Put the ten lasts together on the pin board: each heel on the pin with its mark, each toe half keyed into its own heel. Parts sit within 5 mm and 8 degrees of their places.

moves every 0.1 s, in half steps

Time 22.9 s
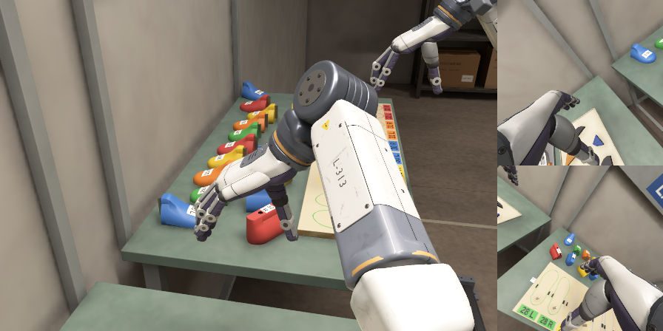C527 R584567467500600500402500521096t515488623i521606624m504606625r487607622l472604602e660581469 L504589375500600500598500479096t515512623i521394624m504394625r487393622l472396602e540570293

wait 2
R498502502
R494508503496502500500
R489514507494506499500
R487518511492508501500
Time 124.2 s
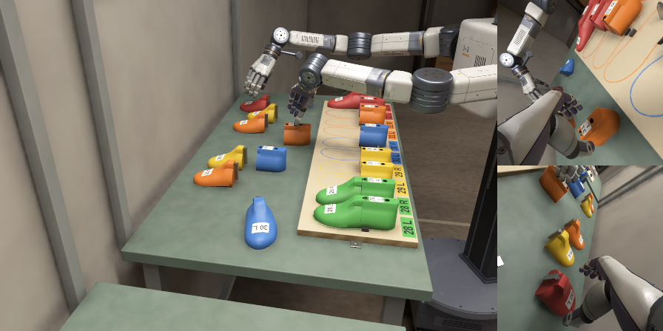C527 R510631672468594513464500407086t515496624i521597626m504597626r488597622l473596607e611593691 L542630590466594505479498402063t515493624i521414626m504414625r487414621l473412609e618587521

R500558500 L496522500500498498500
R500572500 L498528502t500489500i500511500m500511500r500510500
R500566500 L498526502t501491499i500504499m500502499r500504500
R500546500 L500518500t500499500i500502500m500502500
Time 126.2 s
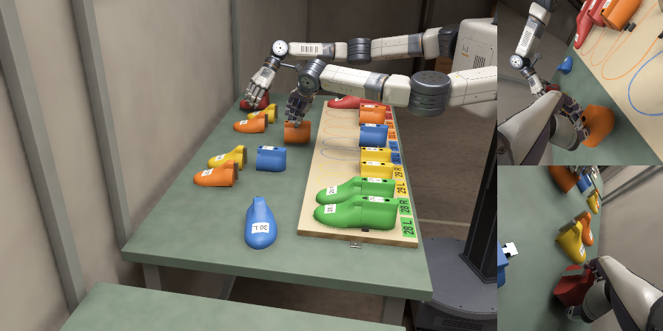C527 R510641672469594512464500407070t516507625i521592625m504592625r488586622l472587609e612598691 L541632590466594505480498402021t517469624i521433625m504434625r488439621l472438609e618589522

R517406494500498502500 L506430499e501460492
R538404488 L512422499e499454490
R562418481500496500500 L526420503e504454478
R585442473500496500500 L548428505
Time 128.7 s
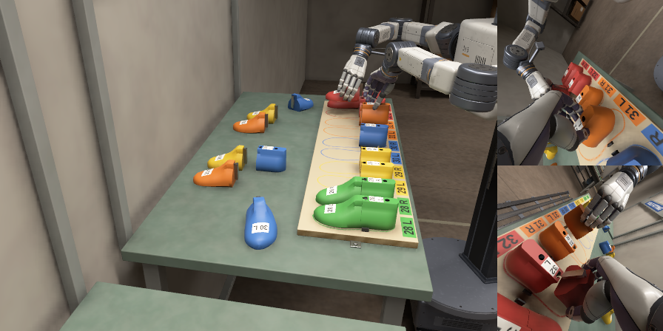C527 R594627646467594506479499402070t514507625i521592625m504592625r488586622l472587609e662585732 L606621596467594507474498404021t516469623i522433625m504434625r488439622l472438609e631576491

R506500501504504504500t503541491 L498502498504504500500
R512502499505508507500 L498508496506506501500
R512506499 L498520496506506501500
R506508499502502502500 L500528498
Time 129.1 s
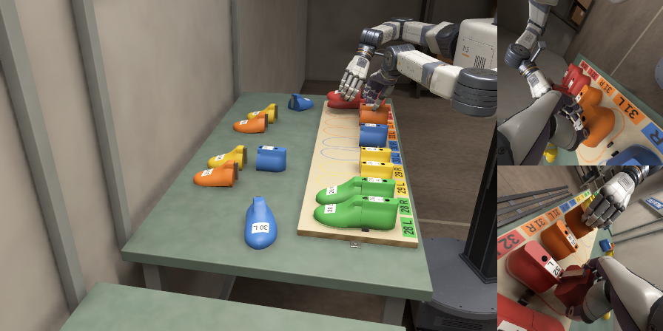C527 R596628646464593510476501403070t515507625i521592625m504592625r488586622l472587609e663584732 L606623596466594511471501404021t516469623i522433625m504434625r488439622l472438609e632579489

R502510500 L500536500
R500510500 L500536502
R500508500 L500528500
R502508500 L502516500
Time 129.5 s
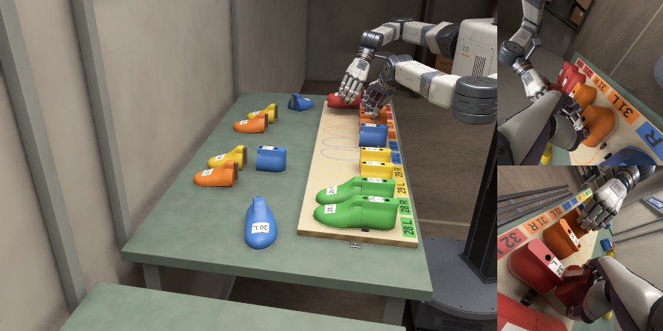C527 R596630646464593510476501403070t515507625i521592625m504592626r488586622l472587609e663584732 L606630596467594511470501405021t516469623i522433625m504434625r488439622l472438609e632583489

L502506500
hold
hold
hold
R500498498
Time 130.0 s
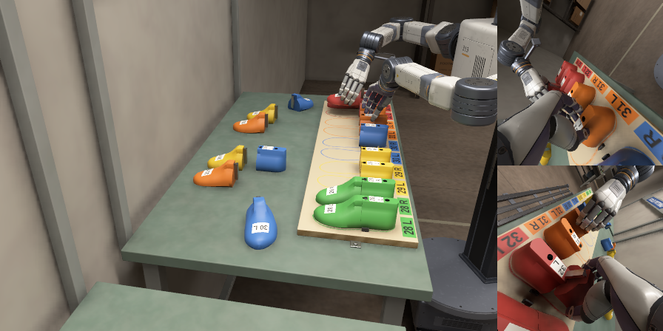C527 R596631646464593510476501403070t515507625i521592625m504592626r488586622l472587609e663584732 L606631596466594511470501405021t516469623i522433625m504434625r488439622l472438609e632583489

R500502498 Lt500465484r500506498
R500516498
R500532498
R500542498
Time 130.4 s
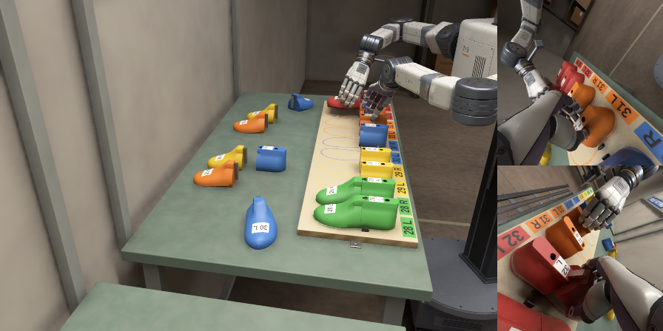C527 R596635646464593510476501403070t515507625i521592625m504592626r488586622l472587609e663585732 L606631596466594511470501405021t515470624i522434625m504434625r487439622l472438609e632583489

R502546500500498500500
R502534500
R502520500
hold
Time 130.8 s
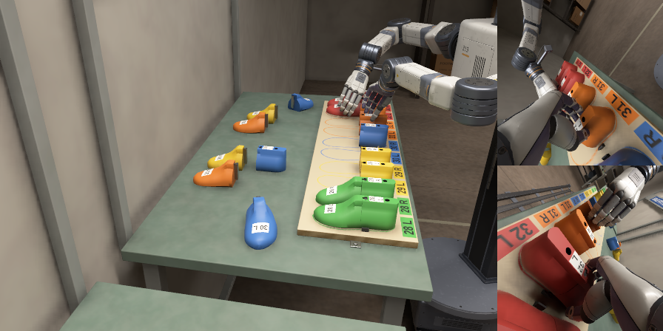C527 R596642646464593510477501403070t515507625i521592625m504592626r488586622l472587609e662587732 L606631596467594511470501405021t515470624i522434625m504434625r487439622l472438609e632583489

hold
R500498500
hold
Rt504541491i498474498
R500500500t502521498i499487500m500491499 Lt499481494i499512497m501506498r500503499
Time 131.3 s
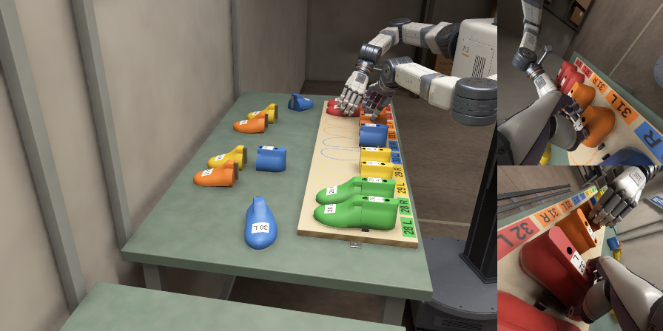C527 R596642646464593510477501403070t515507625i521592625m504592625r488586622l472587609e662587732 L606631596466594511470501405021t515470624i522434625m504434625r487439622l472438609e632583489

R500498500t499500500i501500500m500500501 Lt499500500i500501500m500501500r500501500
R500488500t499498500i501502500m500502500r500502500l500502500 L500492500t500502500i500498500m500498500r500498500l500498500
R502472500t499497500i500504500m500504500r500505500 L500482500t500503500i500496500m500496500r500495500l500495500e498484500
R502452500t500496500i500505500m500505500r500506500l500503499e504492498 L500470498t500510499i500490499m500490499r500487500l501488500e500476500
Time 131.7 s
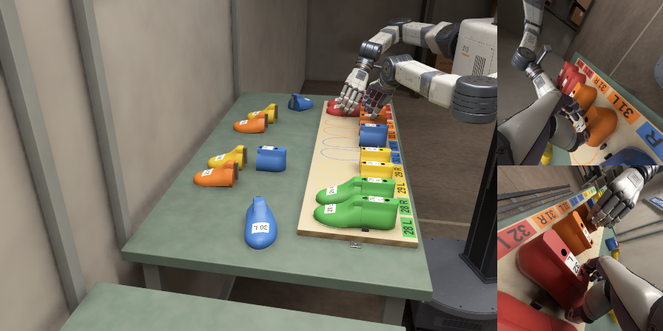C527 R596639646464593510477501403076t515504625i521595625m504595626r488589622l472590609e662586732 L606629596466594511470501405028t515473624i522430626m504431625r487435622l472434609e632582489

R502432500t500493500i500501500m500501500r500505500l500505498e504488504 L500462498t500522500i500479500m500479500r500480500l498477501
R500422500t500496500i500496500m500497500e500490500 L500460500t500518500i499485500m500485500l500482501
R498422500t500499499e496490502 L500462500r500487500l501490499
R500440500t500502500 L500470500l501496499
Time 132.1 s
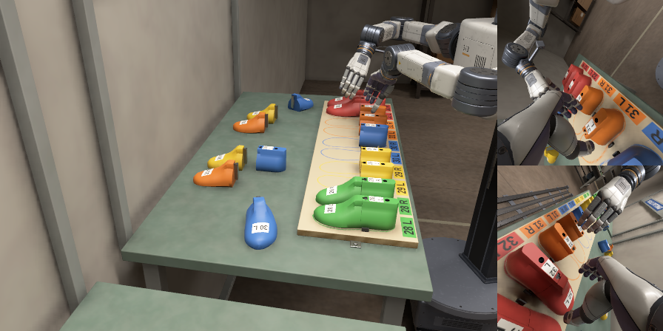C527 R596625646464593510477501403079t515499625i521593625m504593626r488593622l472592608e663584732 L606622596466594511470501405063t515492624i521414626m504414625r487416622l472414610e632577489

R500456500 L500478500
R500476500t500501500 L500488500
hold
hold
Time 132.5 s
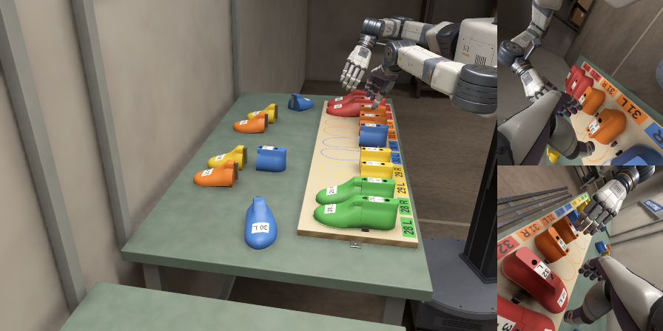C527 R596619646464593510477501403077t515501624i521592625m504593626r488593622l472592608e662583732 L606619596466594511470501405064t515493624i521414626m504414625r487413622l472411609e632576489

R500500500
hold
B500501499
B503508494
B508521486
B513536476
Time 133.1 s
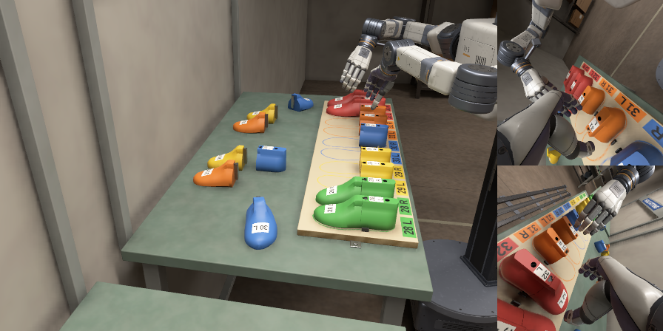C527 R596619644464593510474501403077t515501624i521592625m504593626r488593622l472592608e664583729 L605619594467594512468500405064t515493624i521414626m504414625r487413622l472411609e629576487

B517547468
B518554464
B517555463
B514552465
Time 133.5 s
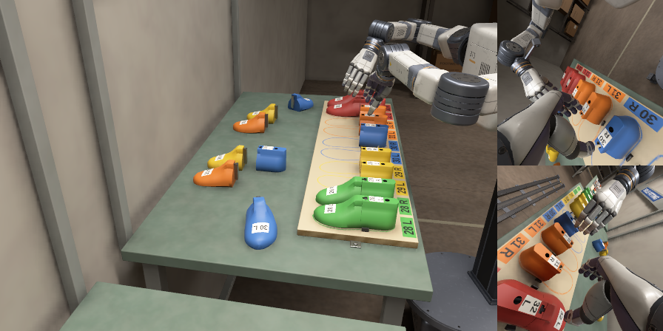C527 R597619631465593515464501407077t515501624i521592625m504593626r488593622l472592608e673583711 L600619580468594516458501409064t515493624i521414626m504414625r487413622l472411609e614576473

B510542472
B507530480
B503514491
hold
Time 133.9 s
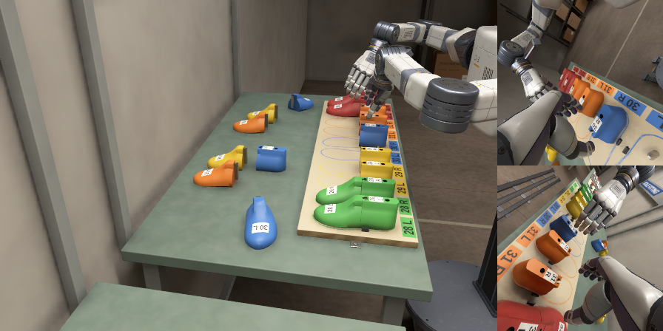C527 R598619625466593517459502409077t515501624i521592625m504593626r488593622l472592608e678583699 L598619574469594517453501411064t515493624i521414626m504414625r487413622l472411609e605576465

hold
hold
hold
hold
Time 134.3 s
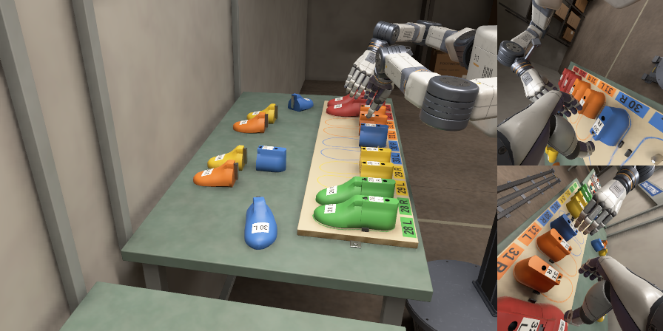C527 R598619626466593516460501409077t515501624i521592625m504593626r488593622l472592608e678583699 L599619575469594517454501411064t515493624i521414626m504414625r487413622l472411609e606576466

hold
hold
R486500500500498500500t500496500i500504500m500504499r500504500l500505498 L488500497
R466500498 L471500489500498500500
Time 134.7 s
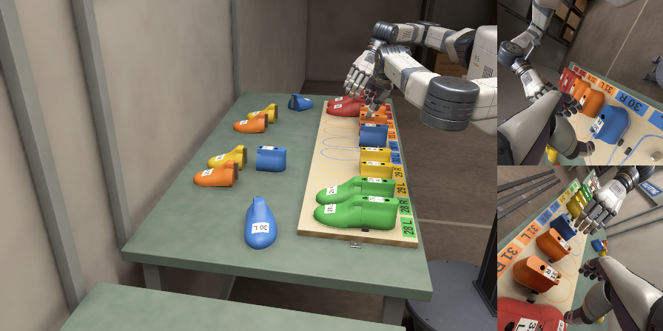C527 R596619626466593516460501408081t515498624i521595625m504595625r488595622l472595607e677584699 L597619575469593517454501411064t515493624i521414626m504414625r487413622l472411609e606576465

R436502497500494502500 L446502480500496500500
R414504497502492504500 L427504472498496500500
R398504495502492504500 L411504466498494500500
R390504494502492504500 L405504466498494500500
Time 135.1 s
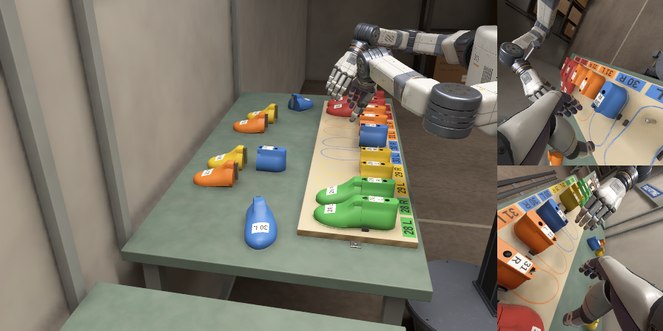C527 R578619625463592514465501406085t515497624i521596625m504597625r488597622l472597606e663591696 L582619568469594515457500410064t515493624i521414626m504414625r487413622l472411609e607579463

R388504494502490504500 L401502463500494500500
R388502496502490504500 L401504463500494500500
R388502496502490504500e416514457 L399504463498494502500e495500508
R388504496501490506500 L401504465498494502500e490494515
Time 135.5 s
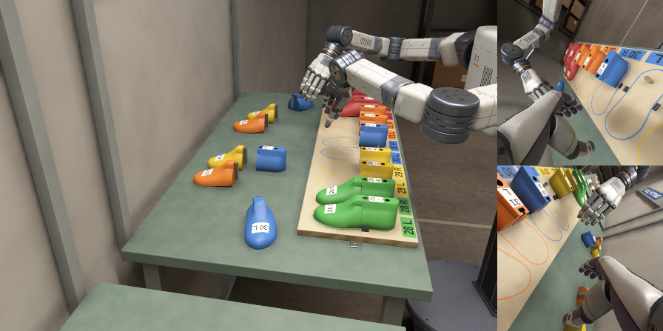C527 R555620623461591512472501404085t515497624i521596625m504597625r488597622l472597606e644597687 L562620560468594513460499408064t515493624i521414626m504414625r487413622l472411609e606582464

R388504496501490506500 L401502463498494502500e490498521
R388504496501490506500 L401502463500494500500e489506525
R388502496501490506500 L401502463500494500500
R388504496500492504500 L399506463498492502500
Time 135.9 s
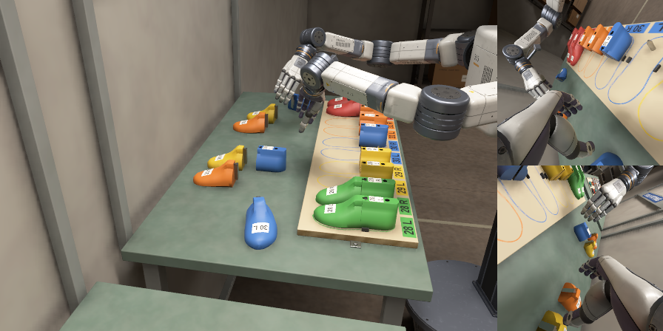C527 R532621622457590509479500402085t515497624i521596625m504597625r488597622l472597606e628598675 L541621552468594512464499407064t515493624i521414626m504414625r487413622l472411609e604582469

R388506496500492504500 L401508465498492502500
R390512498501492506500 L405512466498494502500
R400524497501492506500 L415522469498496500500
R416536497502494504500 L426532474
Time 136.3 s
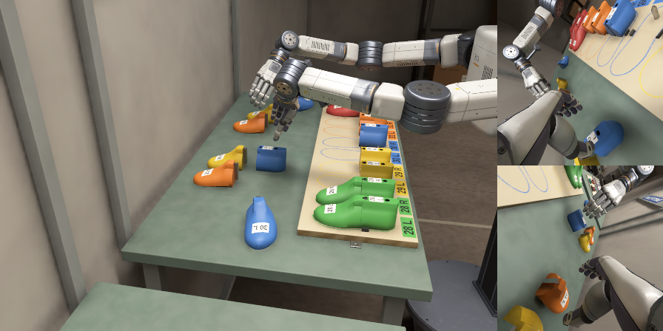C527 R510625620454589507485500401085t515497624i521596625m504597625r488597622l472597606e613595655 L523624545468594509468498405064t515493624i521414626m504414625r487413622l472411609e600583482

R448540498 L456536483500496502500
R478538502 L481532492
R496524504 L496520496
hold
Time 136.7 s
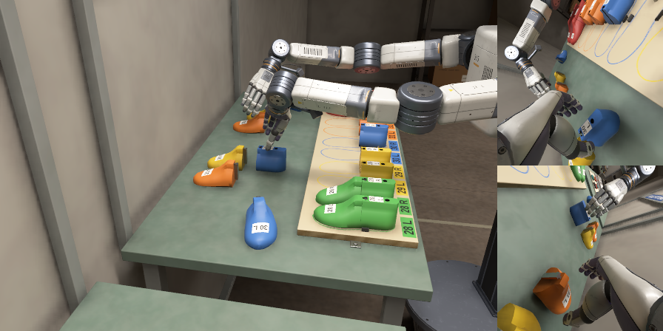C527 R505631620454588507486500401085t515497624i521596625m504597625r488597622l472597606e608594646 L519630543467594509469498405065t515493624i521414626m504414625r487413622l472411609e599586488

L500500502
hold
hold
R502528502 L500512498t500487500i500510500m500511500r500510500l501509500
R502556502 L498522498t500486500i500511500m500512500r500511500l501510500
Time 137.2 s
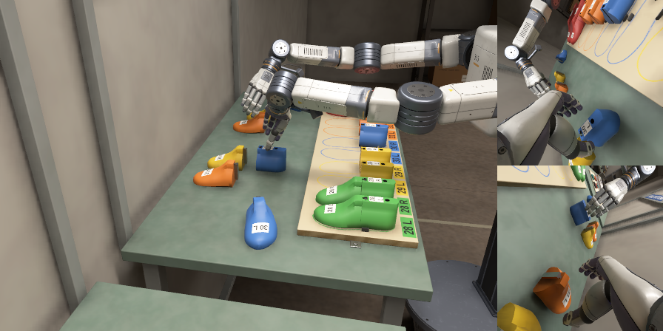C527 R505632620453588507485500401085t515497624i521596625m504597625r488597622l472597606e608595646 L519630543466594509469498405059t515491624i521416626m504416625r487415622l472414610e599586488

R500572502 L498530498498500498500i500511500m500511500r500512499l500509499e501508506
R498564500 L498526500t501491499i500504499m500502499l499505499e501504506
R500548500 L500518500t500499500i500503500m500502500e502504502
R500528498 L500510500t500492499i500507499m500504499l500501500
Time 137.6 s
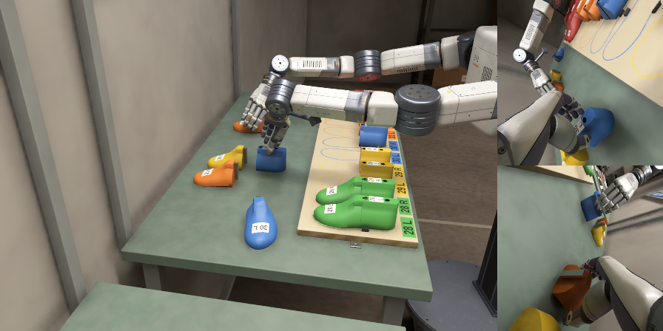C527 R505646621454588507485500401085t515497624i521596625m504597625r488597622l472597606e609601644 L518635543467594508469498405036t516478624i521426625m504426625r487427621l472424609e599588489

Lt501479495i500514498m500508499
R500504500 Lt500495500i500503500m500501500
L500500500t500509502i500494501m500497501
Lt500511502
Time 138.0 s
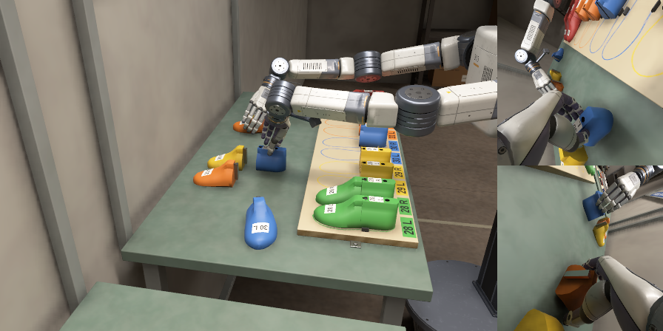C527 R505647620454588507485500401085t515497624i521596625m504597625r488597622l472597606e609602644 L519636543467594508469498405028t515473624i521430625m504429625r487427621l472424609e599588489

hold
R500500500t500512500i500488500m500488500r500488500l500490503 Lt500495500i500511500m500511500r500511500l500512500
Rl500489503 Lt500492500i500507500m500506500r500506500l500507500
Rt500511500i500494500m500488500r500489500l500491502 Lt501486497i500506498m500502499r501505500l500506500
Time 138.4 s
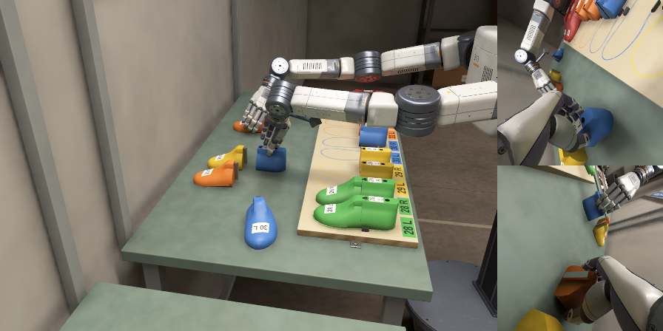C527 R505647620453588507485500401073t515502625i521591625m504590625r488590622l472591608e609602644 L519636543467594508469498405030t515477625i521432626m504433626r487433621l472431609e599588489

Rt500506500m500499500r500497500l500498500 Lt502475492i499509496m500502498r501501500
Rt501524499i499489500m500496500 Lt504464484i499517493m500507496
Rt502540494i499480499m500491499 Lt504465484i499521493m500510496r500501500
R500492500500498500500t503545492i499476498m500488498 L500492500i500524492m501512496r500506498l500502500
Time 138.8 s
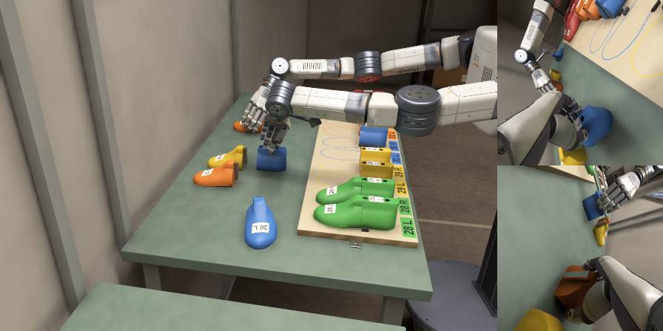C527 R505647620453588507485500401070t515504624i521590625m504589625r488584622l472586609e609602644 L519636543467594508469498405021t516468623i520432625m504432625r488434621l472433609e599588489

R500476498t503545491i499474498m500485498r500498500l500498500 L500478500502498502500m501513496
R500448498i499473497l500497500 L500454500t503467484
R504418498 L502428500t503466484r500503500
R519400496e510466539 L516408502
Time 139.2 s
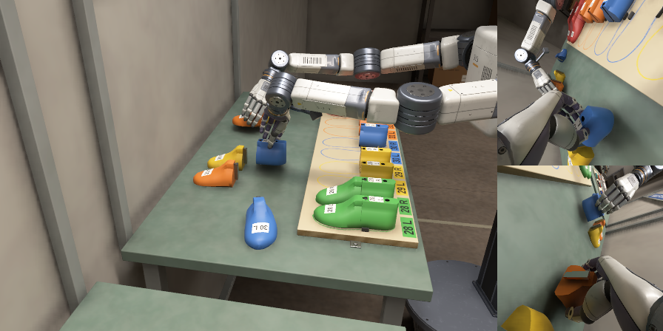C527 R505638620454588507486500401068t515506625i521590625m503589625r488582622l472584609e609598645 L518628543467594509470498405021t516469623i522433625m504433625r488437621l472435609e599585487

R543402489e527478565 L536404504
R572424482e545496585 L560418504m500512495r501504499e514462429
R595450474498502500500 L584442507500498500500e521474418
R608472471 L602466507e527486412
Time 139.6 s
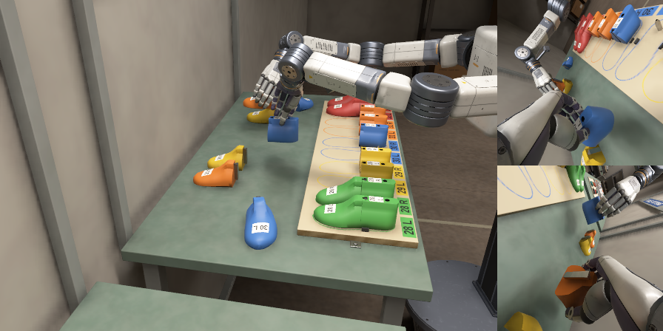C527 R518622617453588507485500401068t515506625i521590625m503589625r488582622l472583609e617597661 L529612544466594508471498404021t516469624i522433625m504433625r488437621l472435609e602577475

R612486470500502500500 L608484508e531494419
R612494470500504500500 L608494510500498498500e532492429
R614500470 L608496510e531494439
R614500470498502498500 L610498510e530494447
